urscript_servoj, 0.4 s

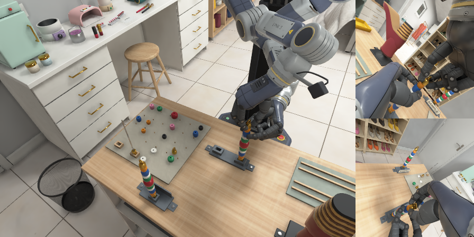R joints -49 77 12 24 -50 -102 89, 562 129 193, 0 0 -100, 61 -80 0, 8, tips 15 34 124, 24 57 126, 6 58 125, -10 43 56, -22 42 51. L joints 94 -44 -63 103 49 -32 -9, 558 130 155, 78 -60 -18, -61 -80 0, 5, tips 16 -34 124, 16 -63 125, 7 -45 63, -10 -43 56, -22 -41 51. Torso joints 556. Base. Camera 992 237 652, -55 -45 -71, -55 83 -9
servoj([-0.8550, 1.3426, 0.2159, 0.4165, -0.8731, -1.7802, 1.5566]) # right
rq_move(232) # right
set_thumb([0.015, 0.034, 0.124]) # right
set_index([0.024, 0.057, 0.126]) # right
set_middle([0.006, 0.058, 0.125]) # right
set_ring([-0.010, 0.043, 0.056]) # right
set_little([-0.022, 0.042, 0.051]) # right
servoj([1.6415, -0.7742, -1.1032, 1.7946, 0.8615, -0.5577, -0.1623]) # left
rq_move(241) # left
set_thumb([0.016, -0.034, 0.124]) # left
set_index([0.016, -0.063, 0.125]) # left
set_middle([0.007, -0.045, 0.063]) # left
set_ring([-0.010, -0.043, 0.056]) # left
set_little([-0.022, -0.041, 0.051]) # left
set_torso([0.556])
set_base([0.000, 0.000, 0.0000])

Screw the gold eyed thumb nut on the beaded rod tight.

servoj([-0.8446, 1.3953, 0.2239, 0.3145, -0.8734, -1.7904, 1.6474]) # right
rq_move(218) # right
set_thumb([0.015, 0.031, 0.124]) # right
set_index([0.024, 0.061, 0.126]) # right
set_middle([0.006, 0.062, 0.125]) # right
set_ring([-0.010, 0.042, 0.056]) # right
set_little([-0.021, 0.041, 0.052]) # right
servoj([1.6432, -0.7748, -1.1036, 1.7941, 0.8586, -0.5595, -0.1606]) # left
rq_move(255) # left
set_thumb([0.016, -0.048, 0.119]) # left
set_index([0.018, -0.049, 0.121]) # left
set_ring([-0.011, -0.042, 0.056]) # left
set_little([-0.021, -0.040, 0.051]) # left
set_base([0.000, 0.000, 0.0003])
